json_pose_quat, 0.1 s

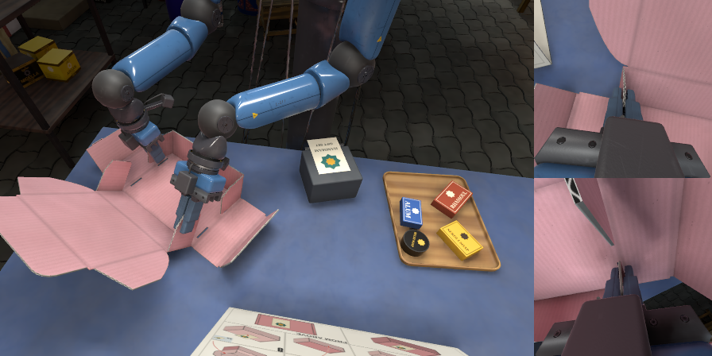R 452 -119 32, -17 1 -99, -2 -100 -1, 8. L 558 115 71, 65 10 -75, 8 -99 -7, 7. Base. Camera 721 452 638, -50 -39 -77, -63 78 2
{"right": {"position": [0.452, -0.119, 0.032], "rotation": [0.005, -0.996, 0.008, 0.083], "gripper": 0.008}, "left": {"position": [0.558, 0.115, 0.071], "rotation": [0.047, -0.935, -0.023, -0.350], "gripper": 0.007}, "base": [0.000, 0.000, 0.000]}

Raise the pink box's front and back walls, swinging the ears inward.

{"right": {"position": [0.465, -0.119, 0.017], "rotation": [0.000, -0.998, 0.009, 0.068], "gripper": 0.006}, "left": {"position": [0.536, 0.111, 0.060], "rotation": [0.055, -0.930, -0.049, -0.360], "gripper": 0.006}}
